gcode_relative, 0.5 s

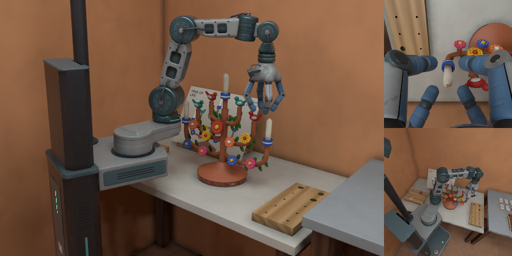R 465 -220 344, 1 0 -100, 45 89 0, 49, tips 0 -34 158, 34 0 158, 0 34 158, -34 0 157. Base. Camera -502 -1307 712, 50 81 -30, 85 -52 2

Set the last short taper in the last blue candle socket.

G91 G1 X-46.1 Y-15.1 Z5.1 A0.0 B0.0 C0.0 S49.5
